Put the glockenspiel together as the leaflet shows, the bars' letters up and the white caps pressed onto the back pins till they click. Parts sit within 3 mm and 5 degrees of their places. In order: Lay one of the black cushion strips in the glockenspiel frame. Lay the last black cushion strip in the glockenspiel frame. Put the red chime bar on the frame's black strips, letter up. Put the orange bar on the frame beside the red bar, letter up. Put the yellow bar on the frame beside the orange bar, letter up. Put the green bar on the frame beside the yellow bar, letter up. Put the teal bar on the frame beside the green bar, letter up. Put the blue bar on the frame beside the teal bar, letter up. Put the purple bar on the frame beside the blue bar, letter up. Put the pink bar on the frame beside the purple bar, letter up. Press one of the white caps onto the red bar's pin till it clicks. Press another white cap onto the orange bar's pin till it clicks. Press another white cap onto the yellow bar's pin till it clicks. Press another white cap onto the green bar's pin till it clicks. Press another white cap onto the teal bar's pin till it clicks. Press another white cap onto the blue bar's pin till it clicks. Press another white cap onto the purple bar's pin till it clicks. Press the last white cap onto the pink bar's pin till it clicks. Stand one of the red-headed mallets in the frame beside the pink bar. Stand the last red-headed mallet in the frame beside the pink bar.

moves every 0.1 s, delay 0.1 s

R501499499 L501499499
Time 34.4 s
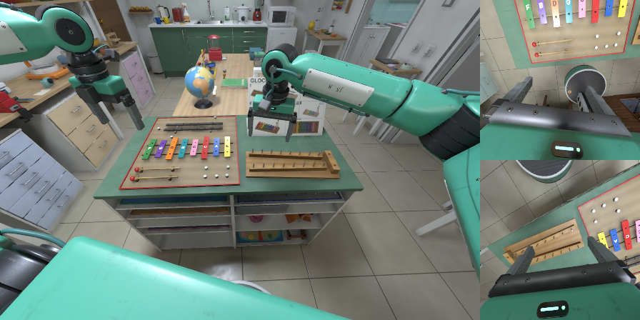C546 R523584359500600500403500525110e601541309 L415568350500600499597500476110e355514279 E514546

B501502503
B504507512
B507514524
B511522535
B514529545
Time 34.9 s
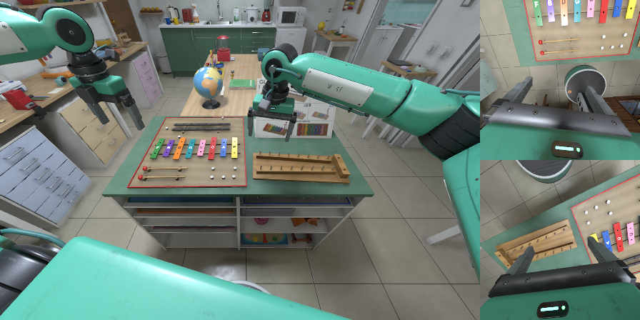C546 R523584359500600500403500525110e600542310 L415568351500600499597500476110e354514280 E514546

B516534554
L499499498 B518538563
B519542568
B520545572
B521547576
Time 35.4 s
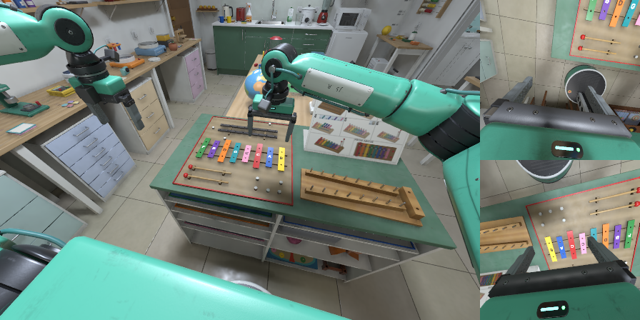C546 R523584359500600500403500525110e600541309 L415568350500600499597500476110e354514279 E514546

B521547577
B521546575
B520544571
B518540564
B517535558
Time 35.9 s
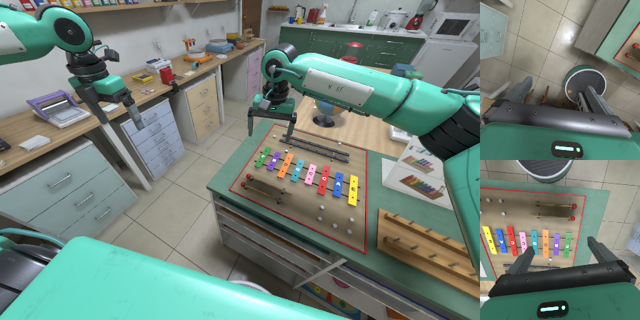C546 R523584358500600500403500525110e602541308 L415568350500600499597499476110e355514279 E514546

B515530549
B512524539
B508517528
B505509516
hold
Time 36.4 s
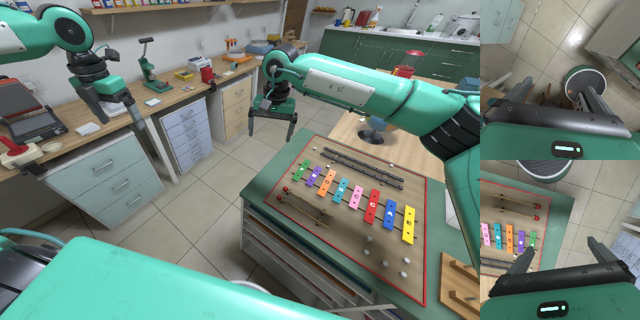C546 R524584358501600500403501525110e602541308 L416568350501600499597499476110e356513279 E514546

hold
hold
hold
hold
hold
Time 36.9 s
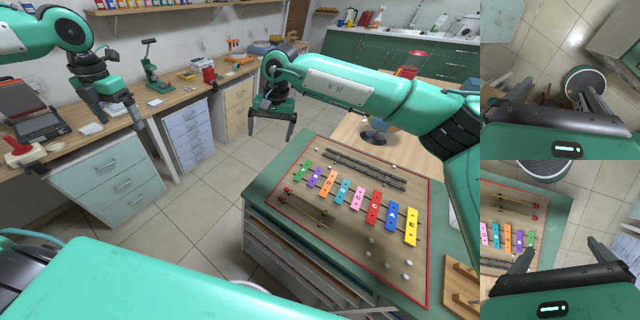C546 R523584359500600500403500525110e601541309 L415568351500600499597499476110e355514279 E514546

hold
hold
hold
hold
E495500
E476501
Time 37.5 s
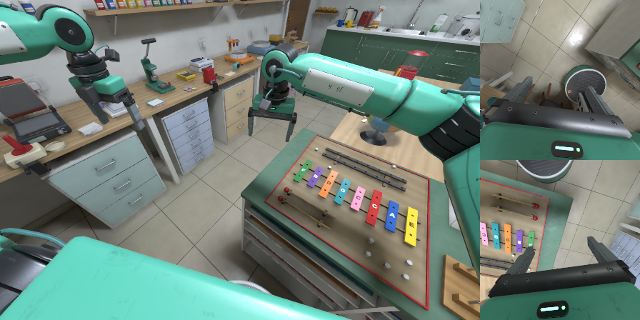C546 R523584359500600500403500524110e601541309 L415568350500600499597500476110e355514279 E514546

E446502
E413503
E385504
E367505
E360505
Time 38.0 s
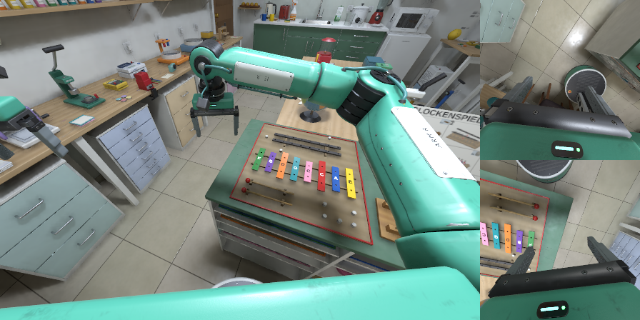C547 R462583356500600500402500478110e554541347 L369567299501600499597500523110e348513208 E487547

E368505
E390504
E422503
hold
hold
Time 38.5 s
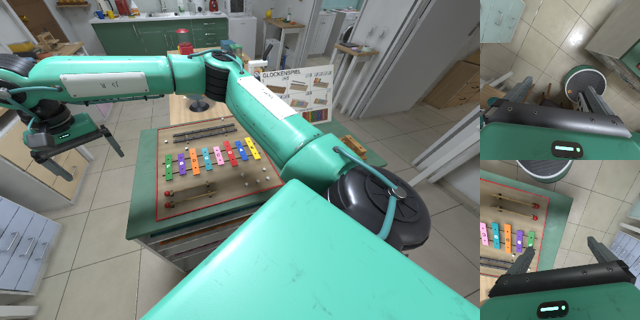C548 R401583317500600500429500429110e483541358 L352567220501600500570500571110e383513132 E455548

hold
hold
hold
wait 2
R505500508500504500460
R508502517500509500460
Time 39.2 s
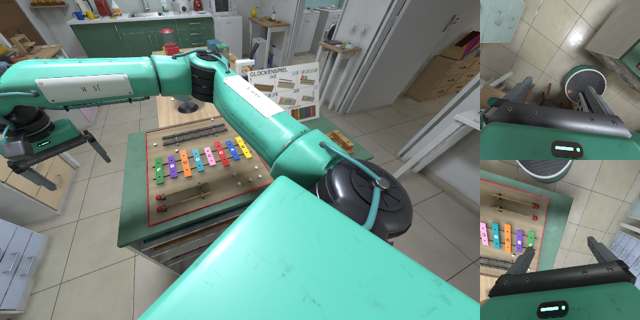C548 R399583315500600500430500428110e482541358 L353567217501600500569500573110e385513129 E454548

R510503525500512500460
R512503530500515500460
R514504533500517500467
R514504533500517500500
R514504535500518500500
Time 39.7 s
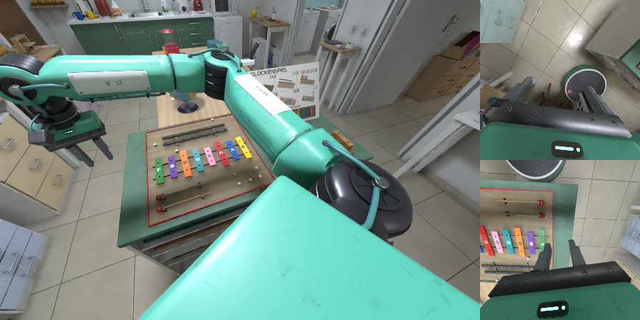C548 R405585330500600500413500450034e492543365 L353567217501600500569500572110e385513129 E454548

R514504535500518500500
R514504536500519500500
R514504535500518500500
R514504535501518500500
R514504536501518500500
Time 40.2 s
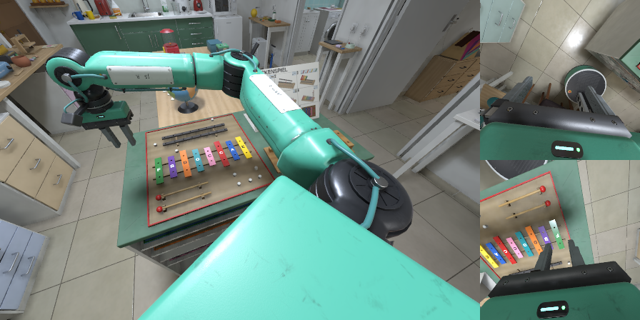C548 R412588350500600500401500483034e503545371 L353567216501600500569500573110e385513129 E454548

R514504535500518500500
R514505535500518500500
R514505535500518500500
R514504536500518500500
R514505535501518500500
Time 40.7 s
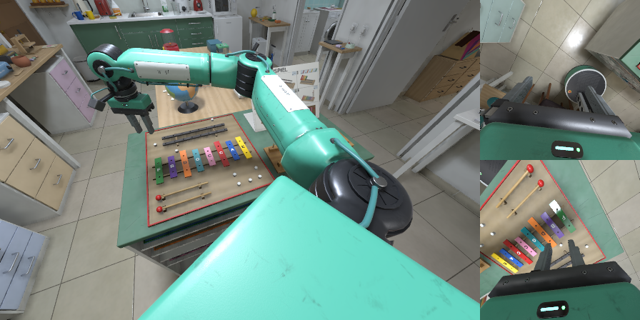C548 R419591370500600500402501518034e512547374 L353567216501600500569500573110e385513129 E454548

R514507534501518500500
R514508533500518501500e511501503
R513510532500518501500
R513512534500518500500
R513516536500518500500
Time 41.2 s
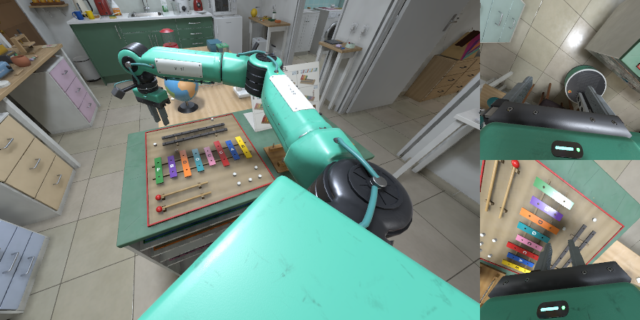C548 R426595389500600500414500551034e518548376 L353567216501600500569500573110e385513129 E454548

R514520537501519500500
R515523537501519500500
R515526536501518500500
R514528536500518500500
R513529535500517500500
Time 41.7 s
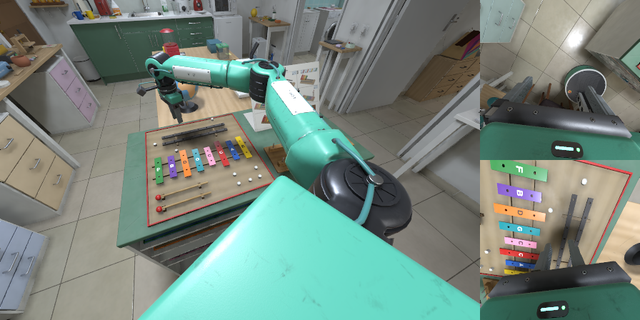C548 R433608409500600500437501578034e520554376 L353567216501600500569500573110e385513129 E454548

R513529533501517500500
R512527529501516501500
R510523523501513501500
R507522515501508500500
R503519506
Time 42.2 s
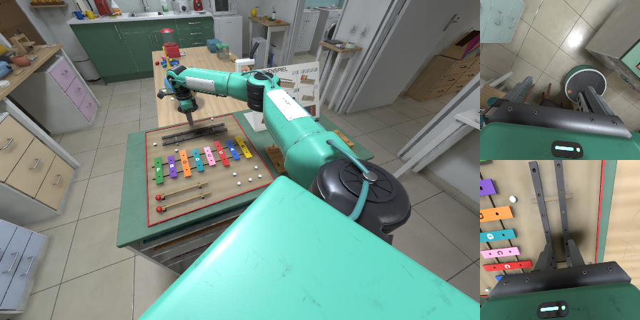C548 R439623425500600500462500593034e517561375 L353566216501600500569500573110e385513129 E454548

R501511501
R501503500
hold
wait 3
R501498499
hold
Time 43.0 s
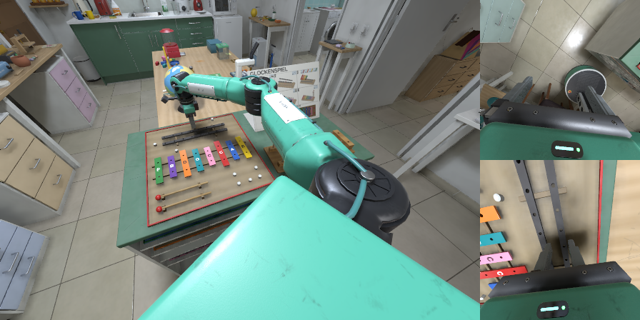C548 R439628426500600500463500593034e517563375 L353567216501600500569500573110e385513129 E454548

hold
hold
R501506501
R501513503
R501516503500501500500
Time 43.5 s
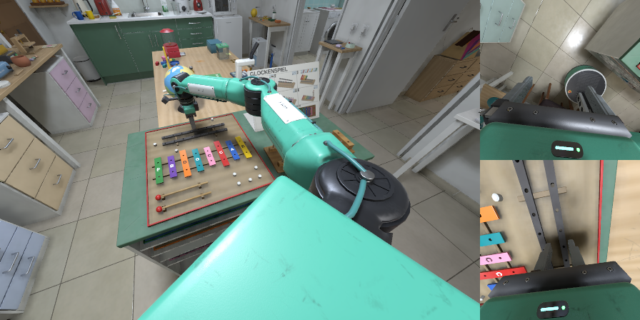C548 R439631427500600500463500593034e516564375 L353567216501600500569500573110e385513129 E454548

R501515502
R501512501
R501510500
R501507499
R501504499
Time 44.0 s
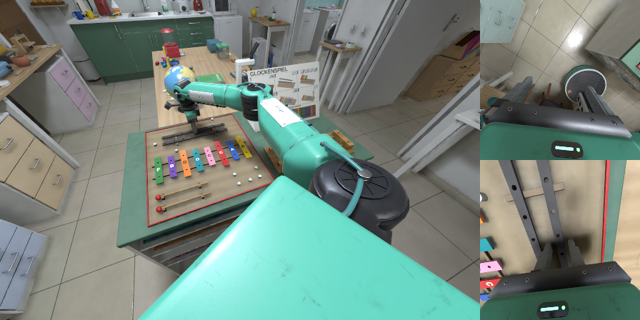C548 R439638428500600500464500593034e514568374 L353567216501600500569500573110e385513129 E454548

hold
hold
R501499499500500501466
hold
hold
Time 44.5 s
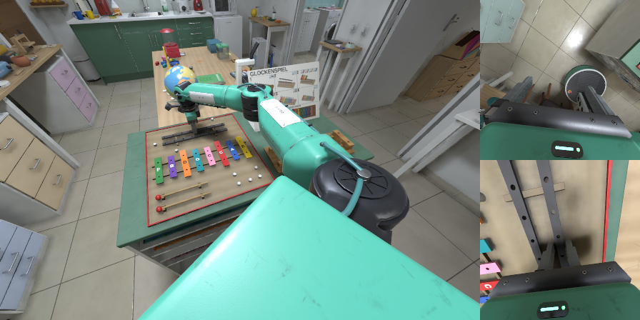C548 R439638428500600500464500593015e515568374 L353567216501600500569500573110e385513129 E454548

hold
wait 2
R501488500
R503475499
R512468495
R523470490
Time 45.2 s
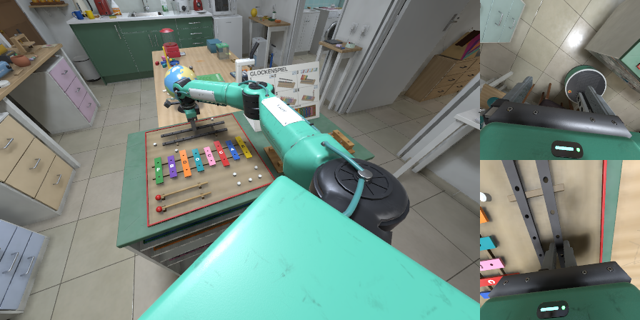C548 R440631427499600500464500593015e519564376 L353567216501600500569500573110e385513129 E454548

R535477486500501500500
R545486482
R549491480499501500500
R549492479499502500500e552494499
R549492479e550494496
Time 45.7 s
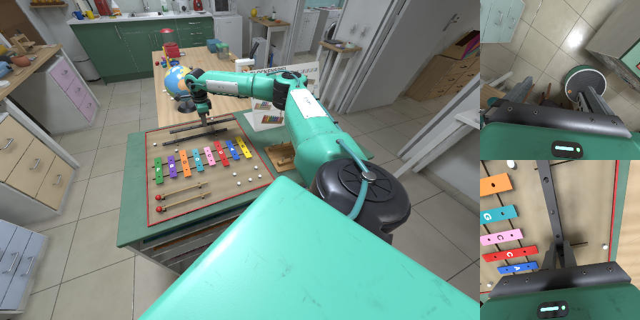C548 R461622418499600501465499594015e549559378 L353567216501600500569500572110e384513129 E454548

R549492480499501500500e549495493
R550493481e549495490
R550493481499501500500
R550493483499502499500
R551494485
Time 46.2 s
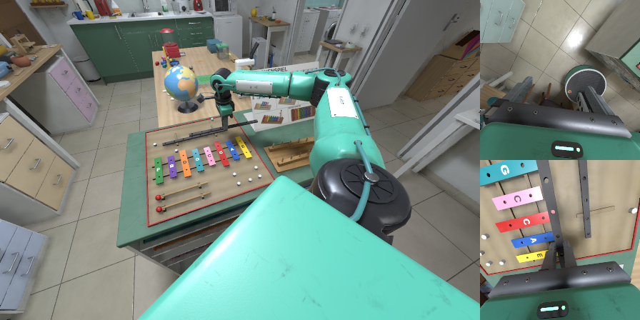C548 R487618408499600501467499595015e577557371 L352567216501600500569500573110e384513129 E454548

R551495487499501500500
R552495489
R553495490500502500500
R551496492
R551497495
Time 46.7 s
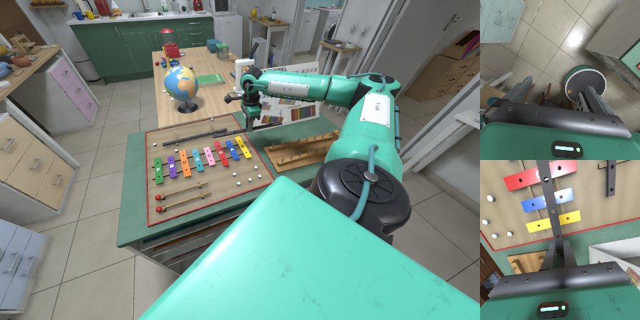C548 R515616402499600501470499595015e601556357 L352567217501600500569500573110e384513129 E454548

R552498496499501500500
R552499497499502500500
R552499499
R552499501500501499500
R552499501e523500472
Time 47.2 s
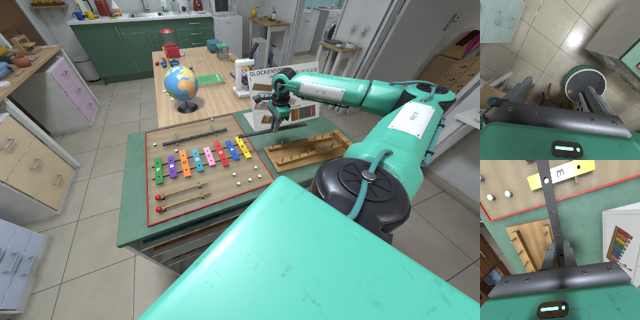C548 R544616401499600500472500596015e618554341 L352567217501600500569500573110e384513129 E454548

R552499501500501500500e522501471
R550499501500502500500e518500473
R545501501e515500477
R538504500
R524509500
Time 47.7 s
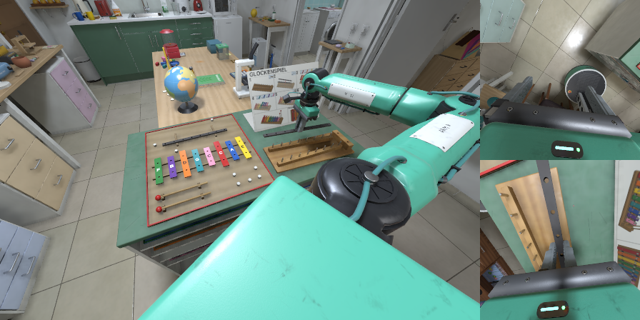C548 R571617402499600500474500597015e627555327 L352567217501600500569500573110e384513129 E454548

R511514500501501500500
R504510500
R501502499500500500500
hold
hold
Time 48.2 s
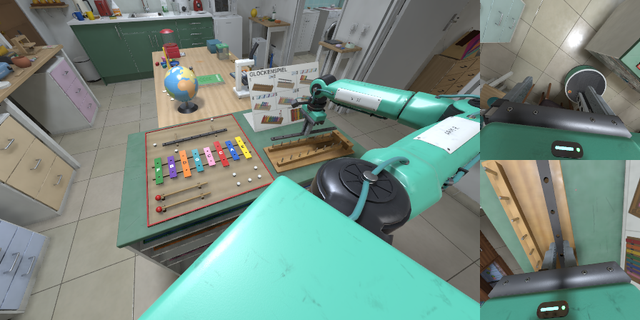C548 R575621402499600500475500597015e627554325 L352567217501600500569500573110e384513129 E454548

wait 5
R500499499
hold
hold
R500500499
R500502498
R500503498
R501504498
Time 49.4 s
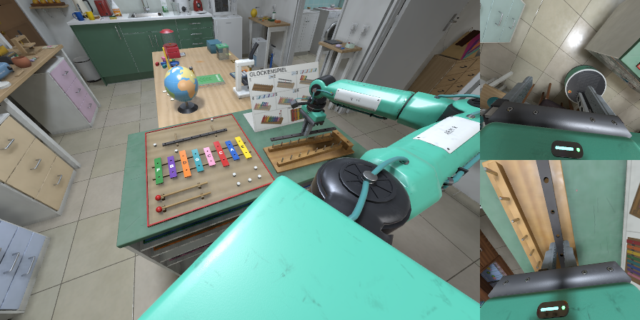C548 R575622402499600500475500597015e627554326 L352567217501600500569500573110e384513129 E454548

R501504498
R500504498
R500504498
R500504498
R501502499500500501500
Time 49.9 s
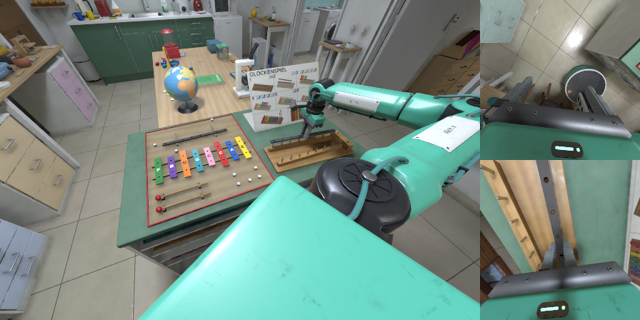C548 R575625401499600500475500597015e627554326 L352567217501600500569500573110e384513129 E454548

R501500499
R500500499
R500502499
R500504499
R500504499
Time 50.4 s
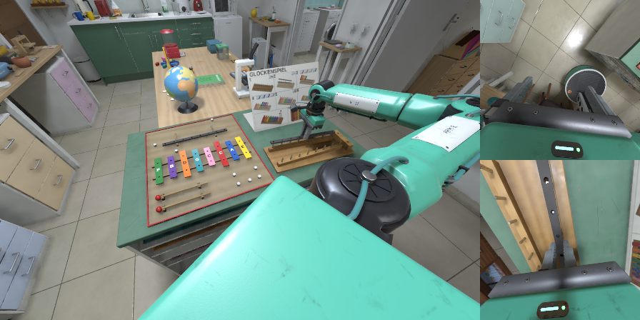C548 R575626401499600500475500597015e627554326 L352567217501600500569500573110e384513129 E454548

R500504499
R500504499
R500504499
R500504499
R500504499
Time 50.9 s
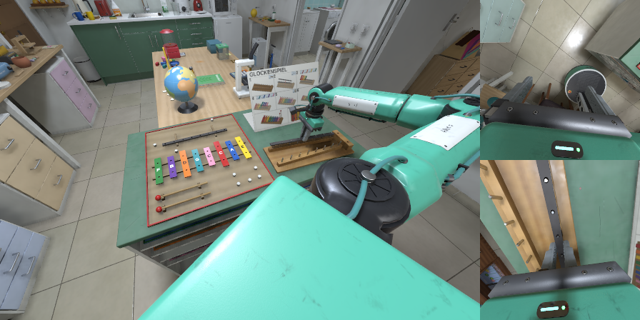C548 R575629401498600500475500597015e627554326 L352567217501600500569500573110e384513129 E454548

R500504499
R500504499
R500504499
R500503499e500504501
R500504499
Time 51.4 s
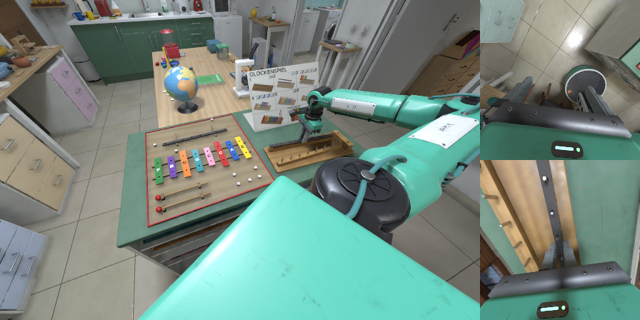C548 R575632401498600500475500597015e627554327 L352567217501600500569500573110e384513129 E454548

R500503499
hold
hold
R500499499500500500510
R500499499500500500509
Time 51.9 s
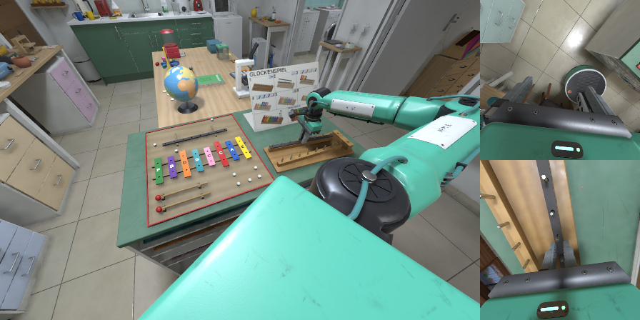C548 R575633401499600500474500597024e627555327 L352567217501600500569500573110e384513129 E454548

hold
hold
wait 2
R500487499
R498474499500500500510
R489468500
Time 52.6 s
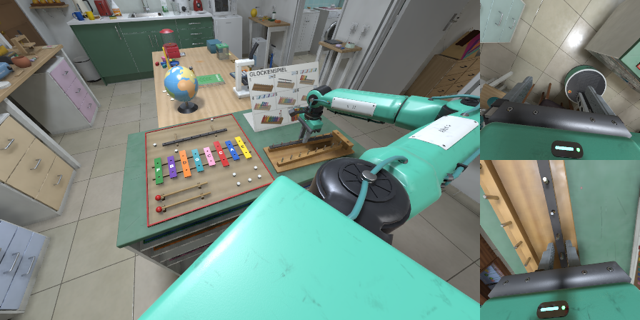C548 R575627401499600500474500597034e627554326 L352567217501600500569500573110e384513129 E454548

R478469502
R463480504500499500500
R451491505500498500500e482503530
R448497505e478504532
R448498504500499500500e476503532
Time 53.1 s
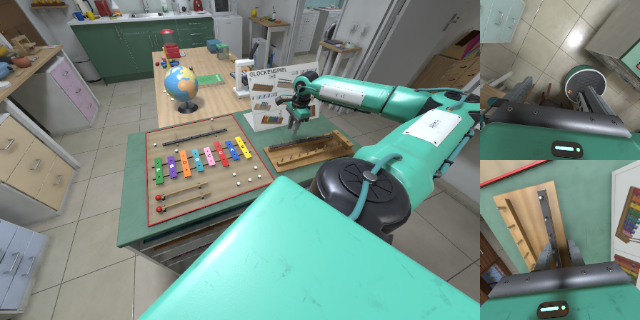C548 R554619404499600500473500596034e620555338 L352567217501600500569500573110e384513129 E454548

R449498504500498500500
R449498505
R447498505
R447499505501499500500
R448500505501498500500
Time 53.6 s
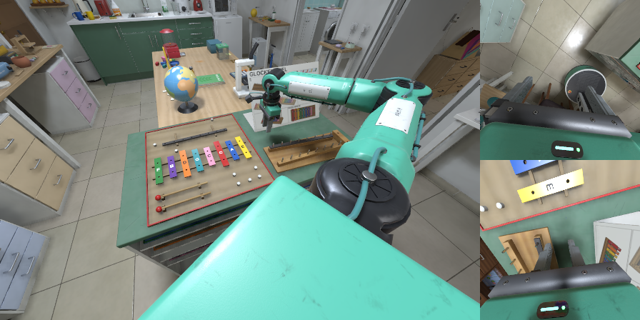C548 R524618407499600500471500596034e602556356 L352567217501600500569500573110e384513129 E454548

R448500505
R449500504500499501500e460499527
R448501504500498501500
R448501505501498500500
R448503505
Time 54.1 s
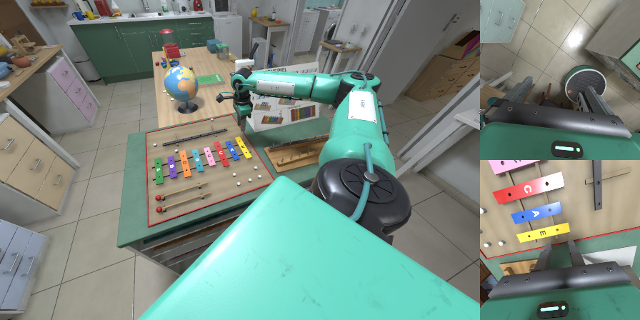C548 R495619410500600500468500595034e579557370 L352567217501600500569500573110e384513129 E454548

R448503505501499500500
R449504505
R448504505500498501500e450500512
R449504505
R449503505501499500500
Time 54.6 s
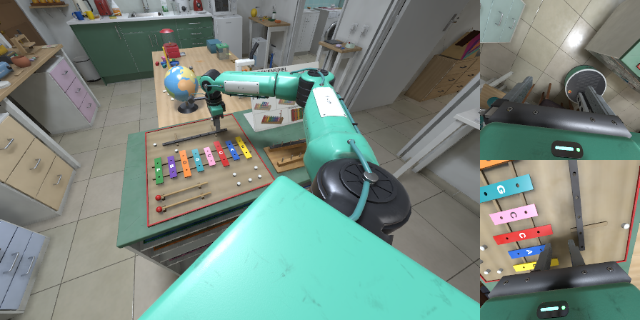C548 R466621413499600500466500594034e552558377 L352567216501600500569500573110e384513129 E454548

R450504504501498500500
R455505504
R462507504
R477511502
R490515501
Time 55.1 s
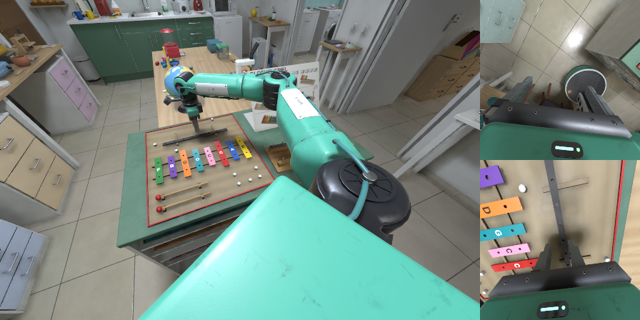C548 R444626415500600500464500593034e529560378 L353567216501600500569500573110e385513129 E454548

R498511500
hold
hold
R501499500500499500500
R501499500
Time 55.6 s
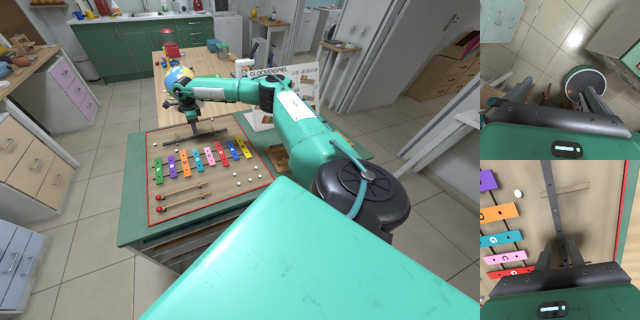C548 R443629416500600501463499593034e528562377 L353567216501600500569500573110e385513129 E454548

R501499500500500500500
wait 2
R502499499
hold
R502499500
hold
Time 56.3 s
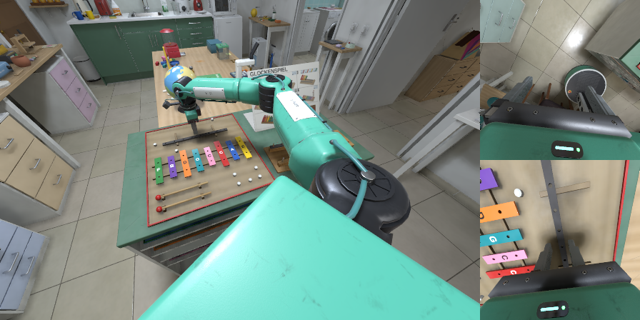C548 R443629416500600500463499593034e528562377 L353567216501600500569500573110e385513129 E454548

hold
hold
R501506500
R501513500
R500516500
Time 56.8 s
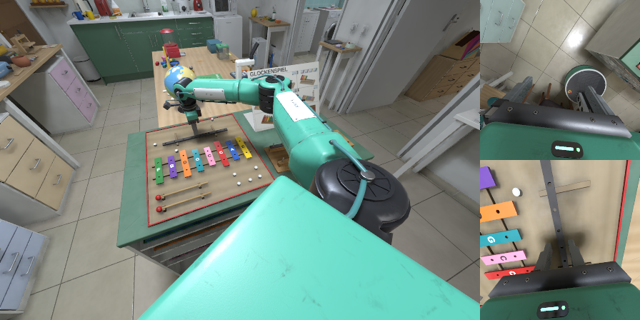C548 R444632416500600500463500593034e528563377 L353567216501600500569500573110e385513129 E454548

R500515501
R501511500
R501509499
R501506499
R501504500
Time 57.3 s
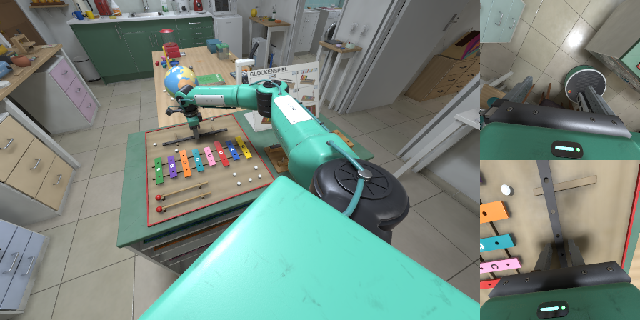C548 R443638416500600500463500593034e527566377 L353567216501600500569500573110e385513129 E454548

hold
hold
R501499499500500500466
hold
hold
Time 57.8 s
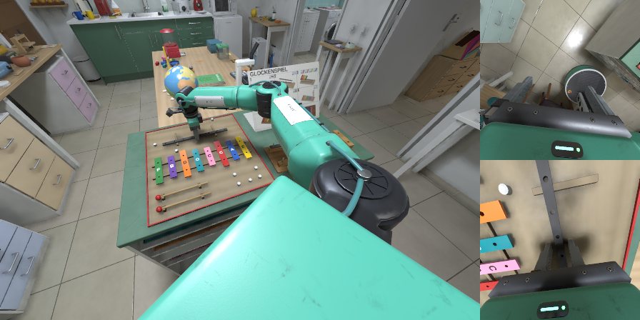C548 R443639416500600500463500593016e527567377 L353567216501600500569500573110e385513129 E454548

hold
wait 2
R501487500
R503474499
R512468496
R524470494
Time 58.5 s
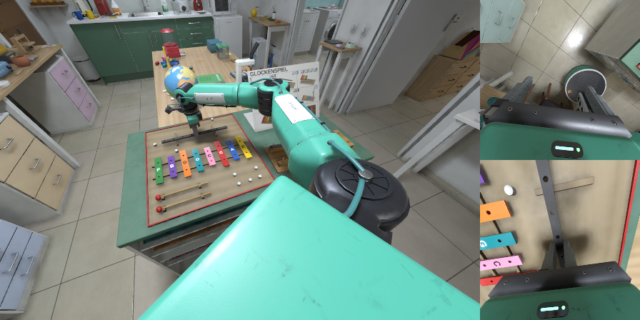C548 R444632416500600501463499593015e531563377 L353567216501600500569500573110e385513129 E454548

R537477492
R547487489
R552492487
R551493487499501500500e550494494
R551493487e547492492
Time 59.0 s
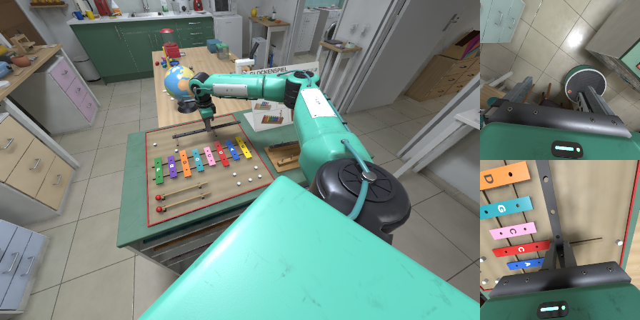C548 R467623410499600501463499593015e557558377 L352567216501600500569500573110e384513129 E454548

R551493487
R551493487
R552494487
R551495487
R551495487
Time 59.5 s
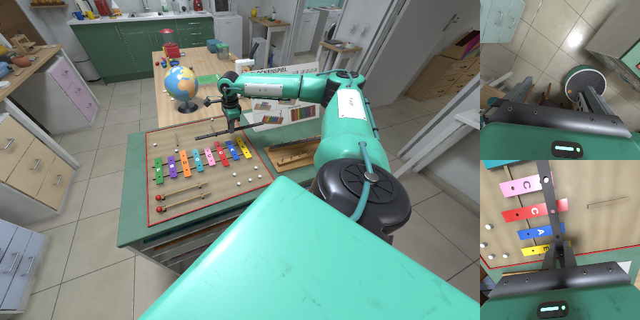C548 R495619404499600501464499593015e584557368 L352567216501600500569500573110e384513129 E454548

R551496487
R552497487499501500500
R551497487
R551498487
R551499487
